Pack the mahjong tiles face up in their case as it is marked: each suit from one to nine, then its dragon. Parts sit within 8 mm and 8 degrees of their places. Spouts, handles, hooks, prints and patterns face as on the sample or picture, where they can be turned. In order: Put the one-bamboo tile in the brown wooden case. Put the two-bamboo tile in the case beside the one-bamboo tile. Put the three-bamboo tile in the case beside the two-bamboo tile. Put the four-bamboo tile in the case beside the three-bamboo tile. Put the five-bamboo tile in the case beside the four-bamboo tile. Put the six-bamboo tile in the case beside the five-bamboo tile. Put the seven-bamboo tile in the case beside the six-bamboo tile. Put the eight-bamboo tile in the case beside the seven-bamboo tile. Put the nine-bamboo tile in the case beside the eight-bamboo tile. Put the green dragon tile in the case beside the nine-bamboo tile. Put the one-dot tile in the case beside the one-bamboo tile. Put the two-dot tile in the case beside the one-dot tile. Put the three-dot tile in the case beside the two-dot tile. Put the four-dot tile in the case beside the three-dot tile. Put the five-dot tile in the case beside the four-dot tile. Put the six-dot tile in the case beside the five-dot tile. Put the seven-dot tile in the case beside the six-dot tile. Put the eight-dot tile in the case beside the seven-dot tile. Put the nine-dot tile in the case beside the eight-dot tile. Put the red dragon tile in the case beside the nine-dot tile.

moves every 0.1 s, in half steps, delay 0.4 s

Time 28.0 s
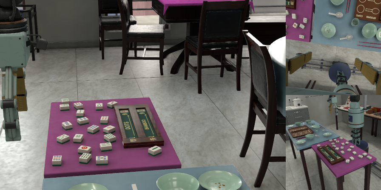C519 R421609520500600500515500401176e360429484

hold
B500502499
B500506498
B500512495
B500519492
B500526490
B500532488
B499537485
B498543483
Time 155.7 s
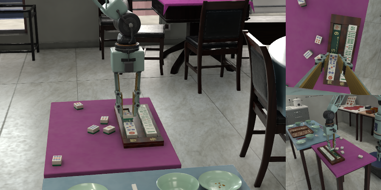C519 R485659671500600500599500514037e403492647

R500518500
R501524498
R501522498
R499518497
R500516496
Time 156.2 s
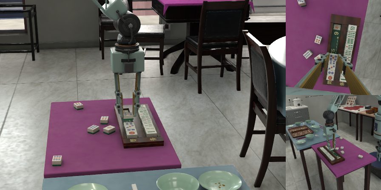C519 R485659671500600500599500514037e403493646

R499510497
R500506500
R500502500
hold
hold
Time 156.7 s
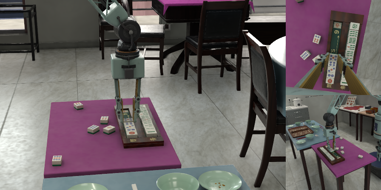C519 R485665670500600500599500514037e405496646

R500500500500500500517
hold
hold
hold
hold
hold
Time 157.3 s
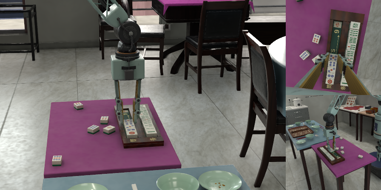C519 R485666670500600500599500514037e406497646

R500496500
R500488500
R497480501500504500500
R495474501500512500500
R490478506500528500500
R481484512499548502500
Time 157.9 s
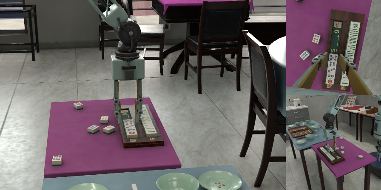C519 R485665670500600500599500514055e406497646

R474492517499560502500
R470498519500566500500
R467500520500568500500
R466500522499568502500
R466498522499566502500
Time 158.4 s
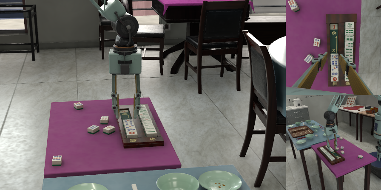C519 R483660671500600500600500493055e403492647

R466500522502568501500
R466500522502568501500
R464500521501568503500
R466500522499568502500
R467504520500568500500
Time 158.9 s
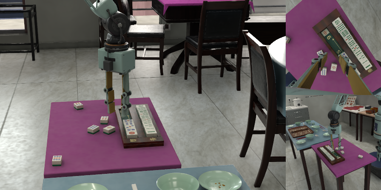C519 R474660677500600499577499436055e399488651

R474508517502562501500
R478516513502552501500
R488518509501536503500
R492516505499518502500
R498508499500506500500
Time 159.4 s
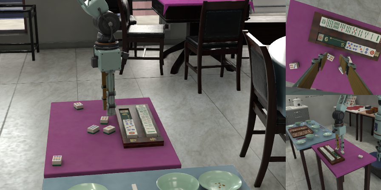C519 R465660682501600500523499403055e395484655

hold
hold
hold
hold
R500512500
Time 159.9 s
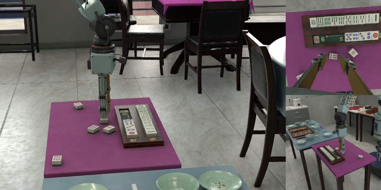C519 R462664684500600500494500400055e395485658

R500522500
R502526501
R500520500500500500460
R500512500500500500460
R500506500500500500460
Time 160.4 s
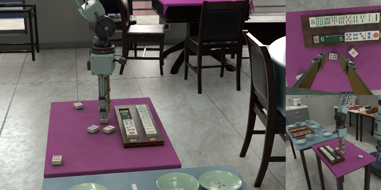C519 R462665684500600500494500400055e395486657

hold
R500500500500500500460
R500500500500500500490
R500500500500500500490
R502500501500500500490
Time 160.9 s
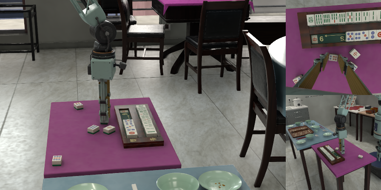C519 R462669684500600500494500400038e397489658

hold
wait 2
R500488500
R500474500
R500458500500494500500
R503454499500486500500
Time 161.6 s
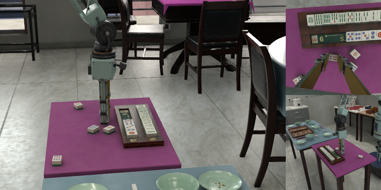C519 R462669684500600500494500400037e397489658

R509460496499466502500
R520470493499446502500
R530484492499432502500
R534494490500428500500
R537502489501426498500
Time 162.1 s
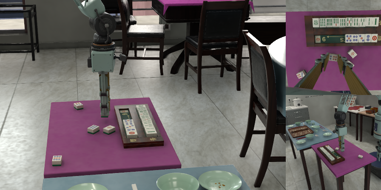C519 R462660684501600500502500400037e394484657

R537502489501424498500
R537500489501424498500
R535500488500424500500
R537500489501424498500
R536500491501426498500
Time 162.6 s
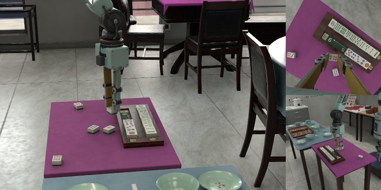C519 R471657682500600500562500422037e396485654

R533500492499428497500
R528502491499434497500
R517506494501450498500
R509506496501470498500
R505506499501486498500
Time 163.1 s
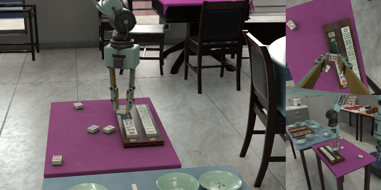C519 R480657679499600500598501481037e400490651

R502504501498496499500
R500502500
hold
hold
R500508500
